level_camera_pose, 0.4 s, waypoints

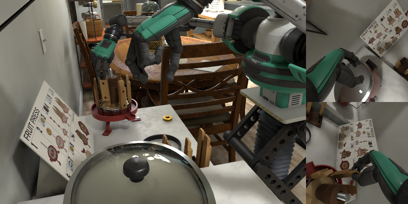R -211 331 1003, -25 97 5, -28 -2 -96, 5, tips 15 35 124, 24 54 126, 6 55 125, -10 43 56, -22 41 51. L 1 163 482, 0 100 1, 100 0 -4, 33, tips 15 -22 124, 23 -71 126, 6 -71 125, -10 -40 66, -22 -39 59. Base. Camera 591, -1 42 91, 100 3 0
R447583501475597505472498404005t500500500i500500500m500500500r500500500l500500500 L500541370500600501600500496033t500500500i500500500m500500500r500500500l500500500 B500500500

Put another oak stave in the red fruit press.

R446587499475597506465497406000t504521492i497489495m500490495r500499500 L500541371500600501600500496034
